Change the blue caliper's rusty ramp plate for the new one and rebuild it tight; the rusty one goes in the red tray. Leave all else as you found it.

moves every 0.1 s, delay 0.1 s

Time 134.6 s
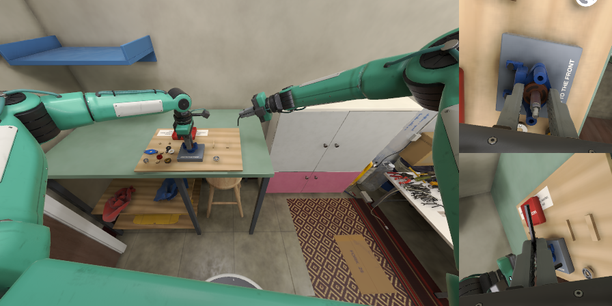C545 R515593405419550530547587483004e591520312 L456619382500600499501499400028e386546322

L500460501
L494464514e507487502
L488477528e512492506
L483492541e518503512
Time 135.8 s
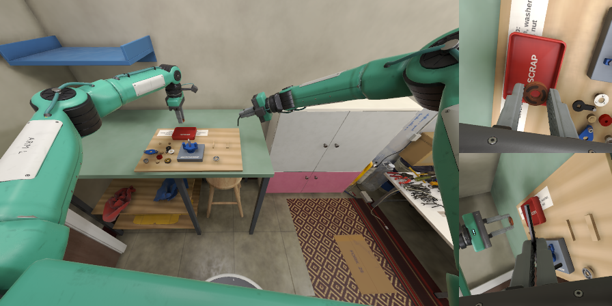C545 R515593405419550530547587483004e591520313 L440615420500600499501499400028e406552333

L500520498e505512502
L501509498e506509503
Le506507503
hold
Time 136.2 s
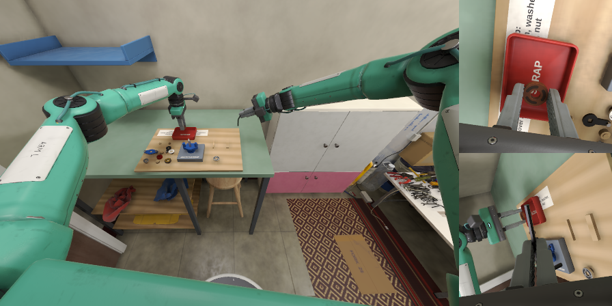C544 R515593405419550530547587483004e591520313 L440622420500600500501500400028e406555333

hold
L499507498
L499515498
L499520498e506510502
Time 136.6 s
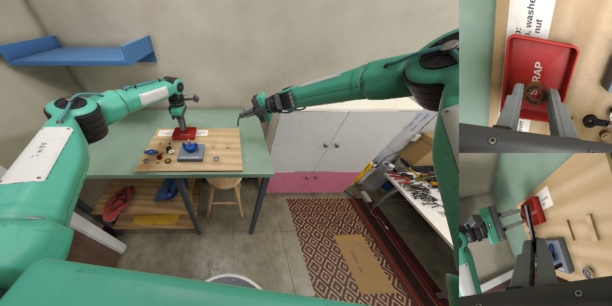C544 R515593405419550530547587483004e591520313 L439624420500600500501500400028e406557333

L500520499e507510502
L501515499e507510502
L501510498e506509502
Le505507502
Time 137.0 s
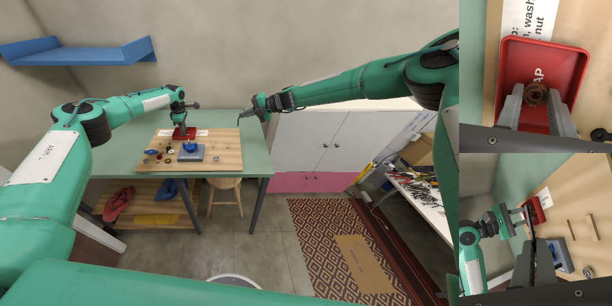C544 R515593405419550530547587483004e591520313 L439632420500600500501500400028e407560333

L500500498
hold
hold
L501495498
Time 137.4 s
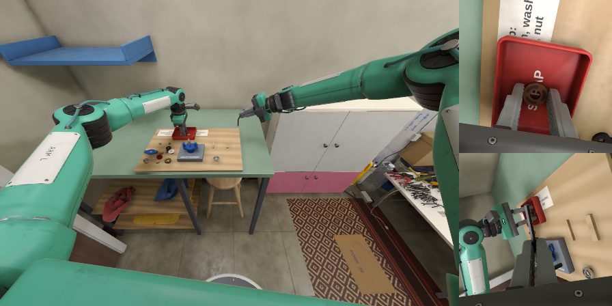C544 R515593405419550530547587483004e591520313 L439633419500600500501500400028e406560333

hold
hold
hold
L500499499
L500502499500500500510
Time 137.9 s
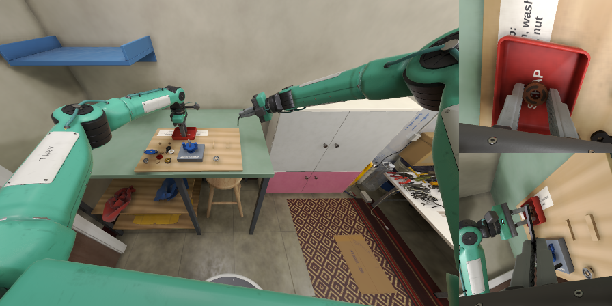C544 R515593405419550530547587483004e591520313 L439632419500600500501500400028e406560333

hold
hold
hold
L501496498
L501489499
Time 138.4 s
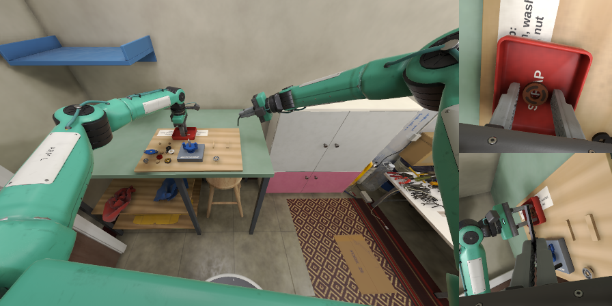C544 R515593405419550530547587483004e591520313 L439633420500600500501500400038e406560333

L501478499
L501462498
L504452494
L513450484e495474496
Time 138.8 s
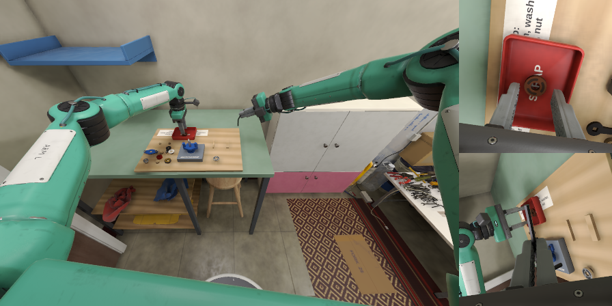C545 R515593405419550530547587483004e591520313 L440622419500600500501500400038e405554332

L524459473e491475493
L534476463e490484494
L540491458e491491494
L543499456500500500500e495495497
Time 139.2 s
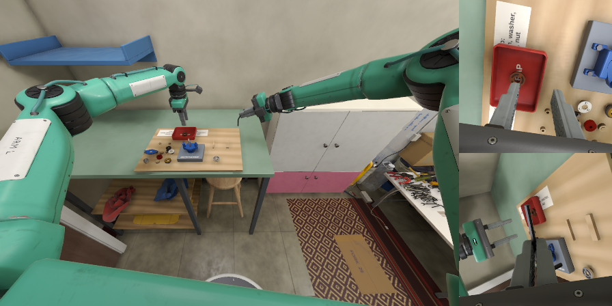C544 R515593405419550530547587483004e591520313 L450608408500600500501500400038e399546329

L543500455e499496499
L543500454e503496501
L543500454e506496502
L543501455e511495504
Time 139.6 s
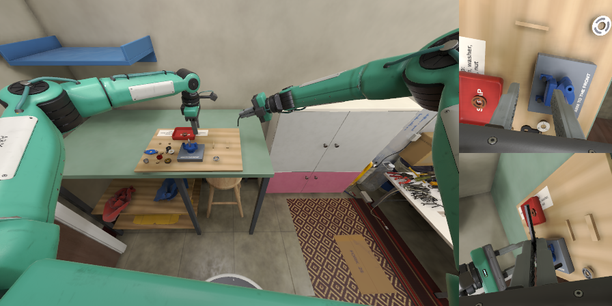C544 R515593405419550530547587483004e591520313 L468608390500600501501501400038e398543328

L541505458e514499506
L535516465
L526527473
L514535484
